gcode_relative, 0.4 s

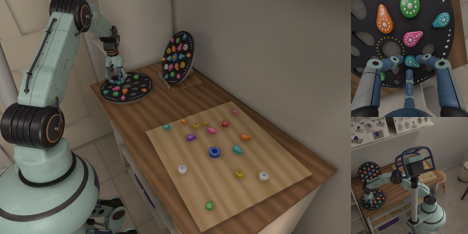R 355 479 38, -1 0 -100, -48 88 0, 33, tips 0 -24 146, 21 12 146, -22 13 146. Base. Camera 66 -633 721, 37 66 -66, 85 -52 -5

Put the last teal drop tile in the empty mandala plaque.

G91 G1 X3.7 Y-38.0 Z21.8 A0.1 B-0.1 C-1.3 S22.9
M100 (thumb) 0.0 2.0 0.5
M100 (index) -2.2 -2.3 -0.4
M100 (middle) 3.0 -1.0 0.2
